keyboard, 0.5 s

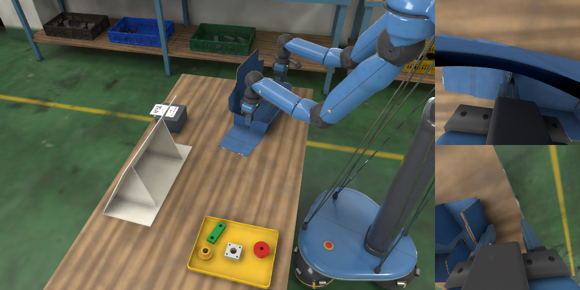R 282 997 1503, -4 100 -7, 50 8 86, 56. L 101 982 1186, -7 100 4, 49 0 87, 2. Base. Camera 1027, -3 69 73, 100 4 0

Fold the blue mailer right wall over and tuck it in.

R> a4 f2 s8 j1 L> x2 B 0 0 0.1
